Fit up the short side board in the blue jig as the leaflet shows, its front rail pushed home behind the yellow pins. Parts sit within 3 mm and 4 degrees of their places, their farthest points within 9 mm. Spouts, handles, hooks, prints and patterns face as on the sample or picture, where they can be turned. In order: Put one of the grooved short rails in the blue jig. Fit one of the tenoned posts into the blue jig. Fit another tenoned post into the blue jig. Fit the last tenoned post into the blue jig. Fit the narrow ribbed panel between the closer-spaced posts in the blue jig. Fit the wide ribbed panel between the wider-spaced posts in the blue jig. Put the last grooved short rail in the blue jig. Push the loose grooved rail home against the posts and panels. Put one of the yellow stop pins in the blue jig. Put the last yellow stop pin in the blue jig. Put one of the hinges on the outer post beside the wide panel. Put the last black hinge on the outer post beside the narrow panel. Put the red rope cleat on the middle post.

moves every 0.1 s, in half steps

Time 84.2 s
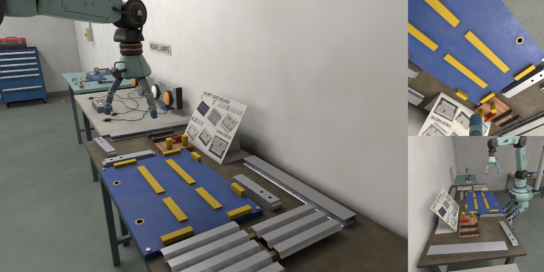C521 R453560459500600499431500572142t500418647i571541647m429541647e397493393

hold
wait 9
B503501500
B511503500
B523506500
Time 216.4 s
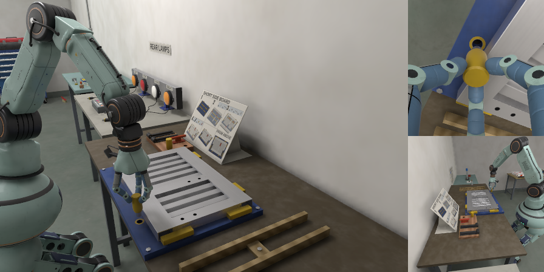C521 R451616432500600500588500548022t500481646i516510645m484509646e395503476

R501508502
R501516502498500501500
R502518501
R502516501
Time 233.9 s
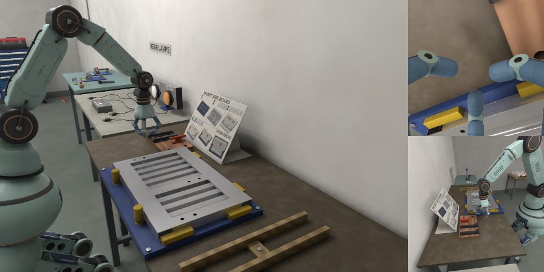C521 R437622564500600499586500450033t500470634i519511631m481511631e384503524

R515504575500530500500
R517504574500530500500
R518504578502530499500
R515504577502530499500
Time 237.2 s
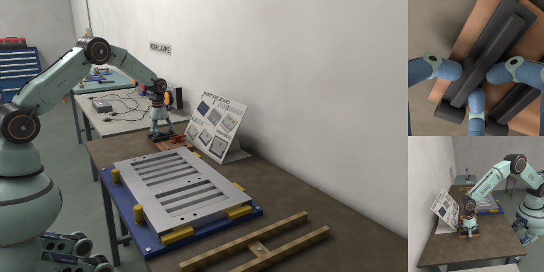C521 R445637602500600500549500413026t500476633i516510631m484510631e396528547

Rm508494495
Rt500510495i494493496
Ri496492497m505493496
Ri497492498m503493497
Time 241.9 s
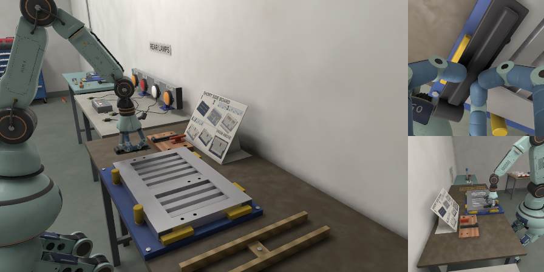C521 R428622521501600500550500414009t500481633i508507630m495506631e373492507

R491516459
R498510484
hold
R500498500
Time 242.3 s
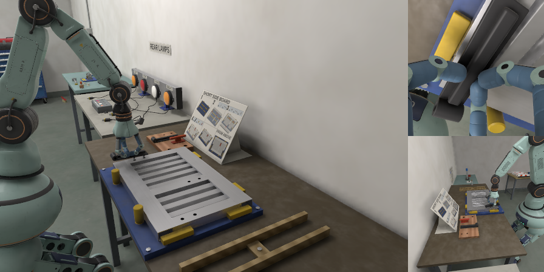C521 R427624515500600500550500414009t500481633i508507630m495506631e373493506

hold
R500498500498500501500
R500496500493502491500
R498494501491504484500
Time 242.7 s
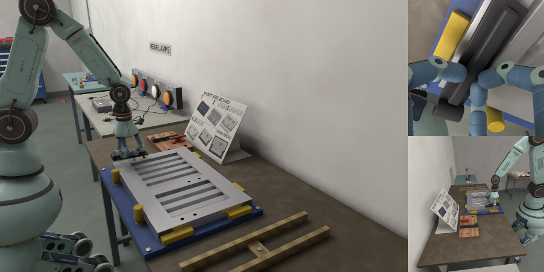C521 R427624515501600498550498413009t500481633i508507630m495506631e373492507

R496498501494502487500
R499506502
R502510501
R502510499
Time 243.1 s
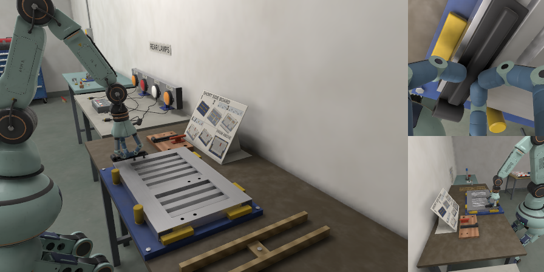C521 R427625515508599494549491413009t500481633i508507630m495506631e372492507

R500508500
R498508501
R500510500
R500510500
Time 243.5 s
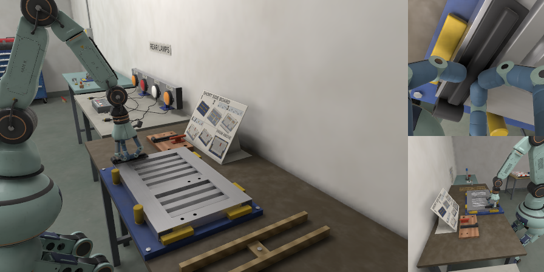C521 R427628515508599494549491413009t500481633i508507630m495506631e374493508

R501508502
R501504502
hold
hold
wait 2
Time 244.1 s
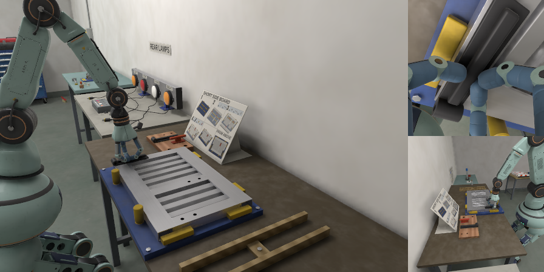C521 R427629515508600495549491413009t500481632i508507630m495506631e375494508

hold
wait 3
R502502499i495496496m506494494
Rt500503499i498499499m502498498
Rt500499500i501501500m499500500
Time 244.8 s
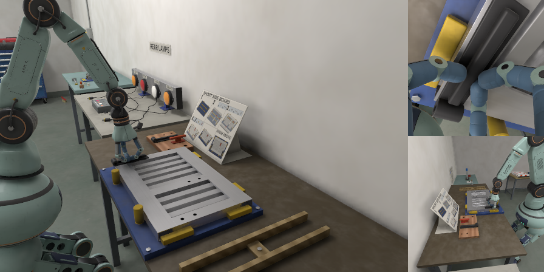C521 R427629515508599495549491413009t500481632i508507630m495506631e375494508

Rt500496500i503502500m497502500
Rt500494500i505503500m495502500
Rt500492500i509504502m485506501
Rt500493500i508503502
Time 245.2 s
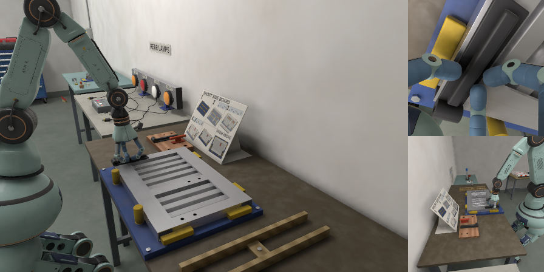C521 R427629515508600495549491413024t500474632i514510630m486510631e375494508

Ri507502502m490503501
Rt500497502i504501502
Rt500498501
Rt500504501
Rt500506499
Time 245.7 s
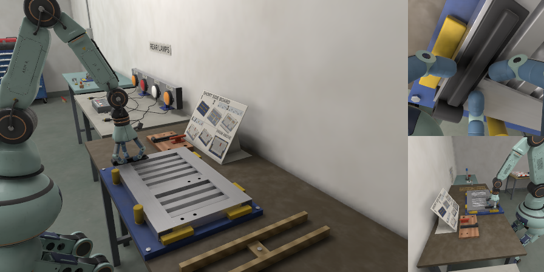C521 R427629515508600495549491413035t500470633i519512632m480512632e375494508

hold
Rt500505499m500500501
R500496500t500505499
R500478500
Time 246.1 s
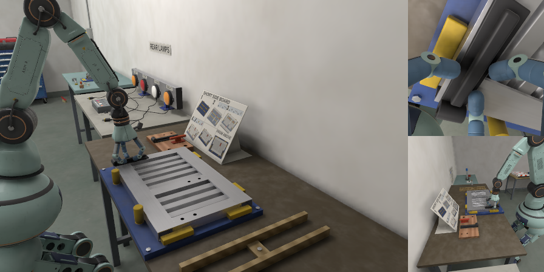C521 R427629516508600495549491413032t500474634i519512633m480512633e375494508

R503458503t500505498
R510448526t500501499
R520448555501500502500t500499500i501500500
R532472584501500504500
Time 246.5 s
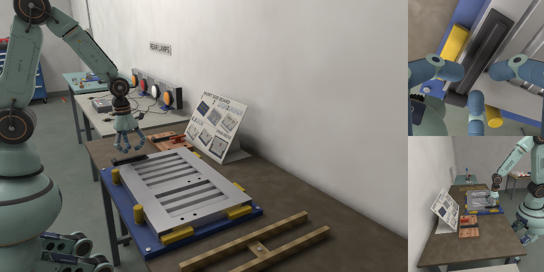C521 R429619521508600495549491413030t500478632i520512633m480512633e369491507

R541498607504500505500
R541512615504500505500t500499500
R541514617503502503500
R542512619503500503500
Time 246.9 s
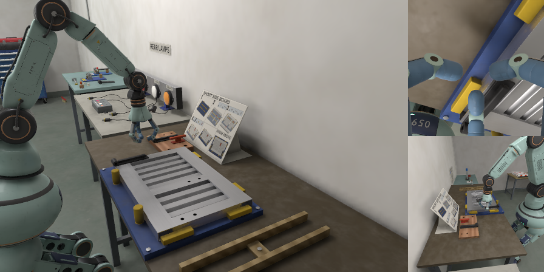C521 R438619545505600496549494413031t500477633i520512633m480512633e380498516

R541512617504500505500
R542512619505500505500
R543512615505500503500
R541512609505500503500
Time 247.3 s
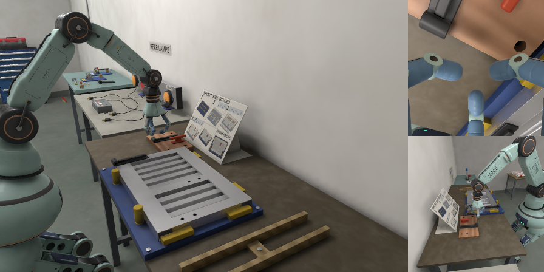C521 R447622571501600497549497413031t500477632i520512633m480512633e390509529

R536512600
R527508575502500501500
R517506547
R508502523
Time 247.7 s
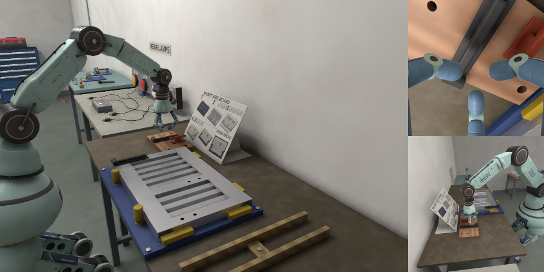C521 R453624587500600498549499413031t500477632i520512633m480512633e396519538

hold
hold
hold
R499518498
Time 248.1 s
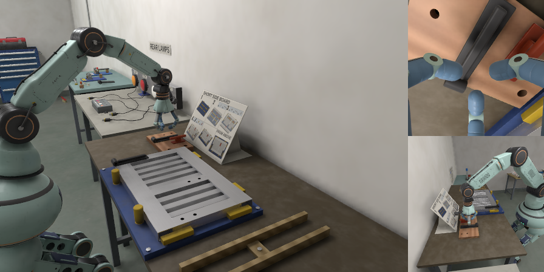C521 R453624588500600499549499413031t500477632i520512633m480512633e396519538

R499536498502500501500
R500544500
R500544500
R500540500
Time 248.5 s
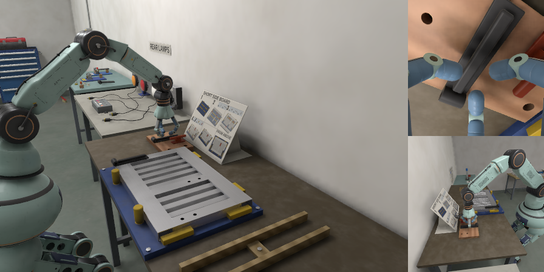C521 R453632588499600500549500413031t500477632i520512633m480512633e398523540

R500532500
R500518500
hold
hold
